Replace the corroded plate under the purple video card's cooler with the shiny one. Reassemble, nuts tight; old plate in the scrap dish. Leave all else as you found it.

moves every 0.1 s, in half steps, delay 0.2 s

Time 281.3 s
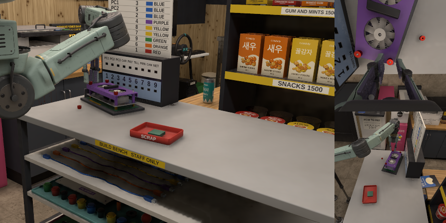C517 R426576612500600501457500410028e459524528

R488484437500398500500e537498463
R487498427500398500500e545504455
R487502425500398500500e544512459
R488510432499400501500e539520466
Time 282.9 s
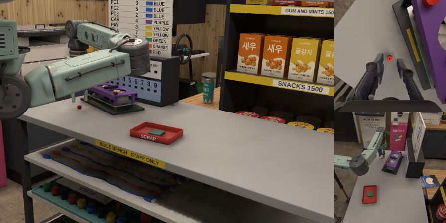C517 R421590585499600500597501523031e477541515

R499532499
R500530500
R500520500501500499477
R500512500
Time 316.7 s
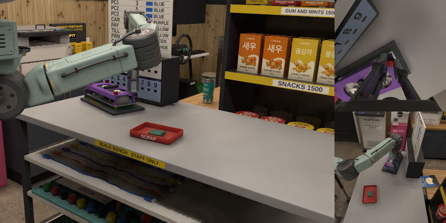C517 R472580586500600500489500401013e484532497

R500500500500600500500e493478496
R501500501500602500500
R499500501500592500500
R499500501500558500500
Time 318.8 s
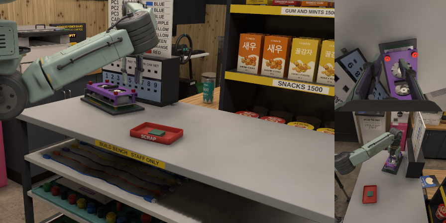C517 R469567582500600501417501444049e481520491

R453484421499412501538e519510447
R469490447497444500500e512510469
Re505506490
hold
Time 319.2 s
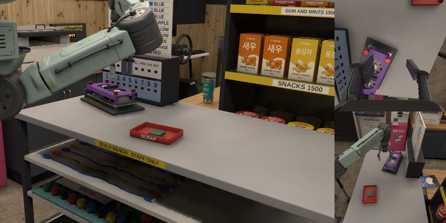C517 R459562565500600501465501406084e485521480

R501502501499500501500
R500500500
hold
hold
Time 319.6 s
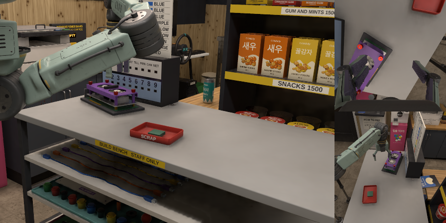C517 R458562565500600500468500405100e485521480

hold
hold
hold
hold
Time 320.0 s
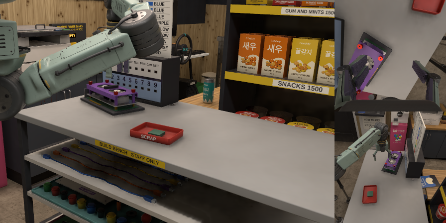C517 R458562565500600500468500405100e485521481

hold
hold
hold
hold
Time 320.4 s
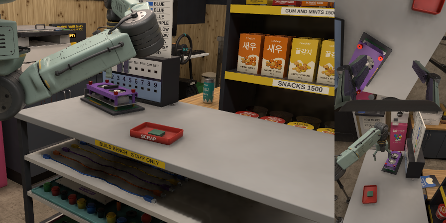C517 R458562565500600500468500405100e485521481

done
